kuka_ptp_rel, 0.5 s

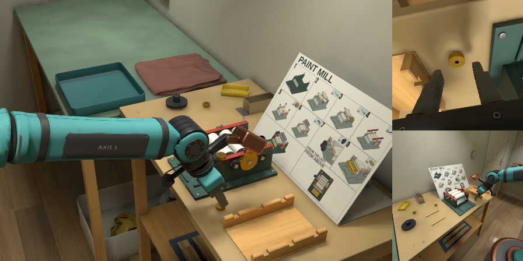R joints -16 -16 124 0 47 1, 549 143 47, 39 12 -91, -27 96 1, 41. Camera 280 -737 844, 20 81 -55, 97 -23 1

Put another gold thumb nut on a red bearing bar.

PTP_REL {A1 -0.13, A2 0.85, A3 0.85, A4 -0.42, A5 -2.04, A6 0.20}
